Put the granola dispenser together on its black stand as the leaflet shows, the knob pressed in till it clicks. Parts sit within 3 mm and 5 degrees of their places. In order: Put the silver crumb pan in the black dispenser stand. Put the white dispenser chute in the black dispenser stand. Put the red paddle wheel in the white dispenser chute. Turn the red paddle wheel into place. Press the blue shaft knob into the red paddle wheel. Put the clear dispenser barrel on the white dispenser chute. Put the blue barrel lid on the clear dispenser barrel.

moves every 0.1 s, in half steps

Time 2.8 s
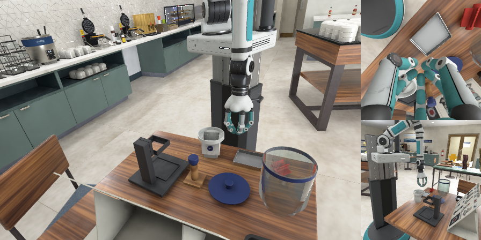C529 R548617427494599485446484417020t500477646i515495645m509513645r491513645l485495645e547452452

R580566505493486509500
R569566510493488507500t500502499i497501499m498498499r502498499l503501499
R555562515493492505500t500508496i488504493m492490493r508490493l512504493
R537548514494494503500t500501501i501500501m501501501r499501501l498500501
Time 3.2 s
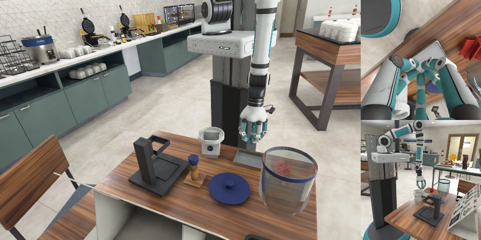C529 R562631429489597480453477415012t500482644i512496643m507510643r493510643l488496643e565466447

R523532513496496502500m503504502r497504502
R511516507i508498504l492498504
hold
R500500502
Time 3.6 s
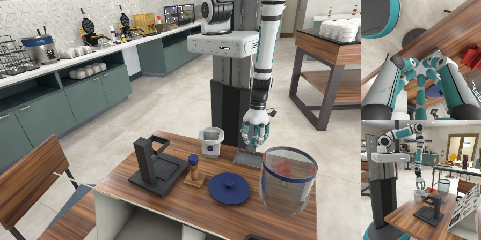C529 R564634430489597479455476414024t500479647i519494647m512516646r488516646l481494647e569471446

hold
hold
R498498502
hold
R496498503
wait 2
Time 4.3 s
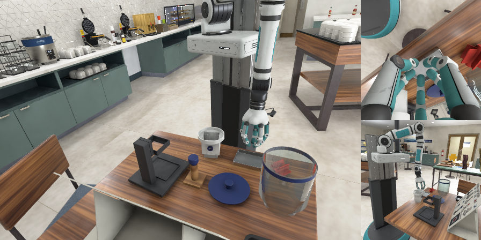C529 R563634430489597479454476414024t500479647i520494647m512516646r488516646l481494647e569471446

hold
R500502500500500502500
R498508500
R496520500
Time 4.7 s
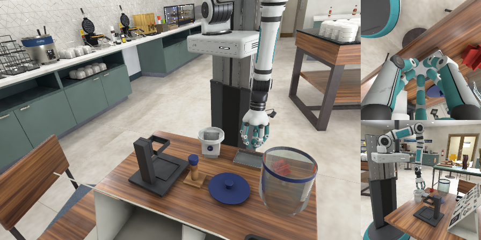C529 R563635430488597479455476414024t500479647i520494647m512516646r488516646l481494647e569472446

R496530500
R498532500498500500500
R498532502
R500524502
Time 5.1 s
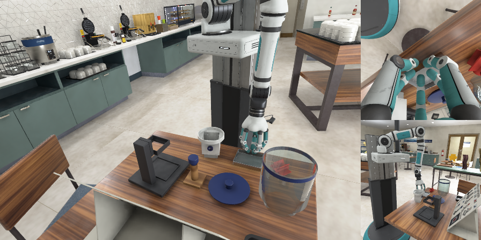C529 R563642429488597478455475414024t500479647i520494647m512516646r488516646l481494647e570479443

R500516502
hold
hold
hold
Rt500504500i496501500m498498501r502498501l504501500
